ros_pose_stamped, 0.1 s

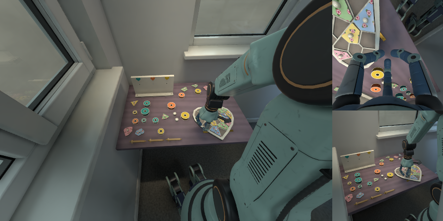R 274 -127 81, -6 -1 -100, -8 100 0, 17, tips 0 -17 146, 14 9 147, -14 8 146. Base. Camera 53 184 632, 57 -21 -79, -35 -94 0
pose: {position: {x: 0.2737, y: -0.1270, z: 0.0806}, orientation: {x: 0.040, y: -0.999, z: 0.002, w: 0.029}}
gripper: {position: 0.0171}
thumb: {thumb_x: 0.0000, thumb_y: -0.0168, thumb_z: 0.1461}
index: {index_x: 0.0143, index_y: 0.0085, index_z: 0.1467}
middle: {middle_x: -0.0140, middle_y: 0.0082, middle_z: 0.1463}
base: {forward: 0.0000, left: 0.0000, turn_left: 0.000}

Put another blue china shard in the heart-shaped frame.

pose: {position: {x: 0.2919, y: -0.0760, z: 0.0796}, orientation: {x: 0.075, y: -0.997, z: -0.004, w: 0.022}}
gripper: {position: 0.0178}
thumb: {thumb_x: 0.0000, thumb_y: -0.0169, thumb_z: 0.1461}
index: {index_x: 0.0146, index_y: 0.0089, index_z: 0.1470}
middle: {middle_x: -0.0149, middle_y: 0.0082, middle_z: 0.1462}
